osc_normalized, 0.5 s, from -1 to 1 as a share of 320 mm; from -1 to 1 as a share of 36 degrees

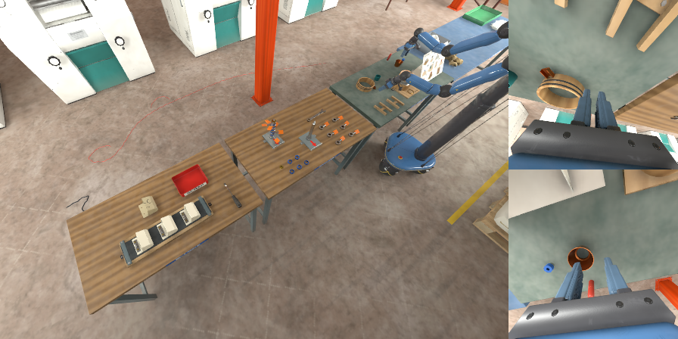R 557 -501 149, 0 -1 -100, 55 84 0, 41. L 680 117 127, 46 -16 -88, 32 95 0, 14. Base. Camera 1032 2104 1446, 21 -45 -87, -90 -44 1

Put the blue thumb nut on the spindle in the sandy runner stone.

[0.000, 0.000, 0.000, 0.000, 0.000, 0.000, 0.13, 0.000, 0.002, -0.001, 0.000, 0.000, 0.000, 0.71, -0.072, -0.218, 0.003]
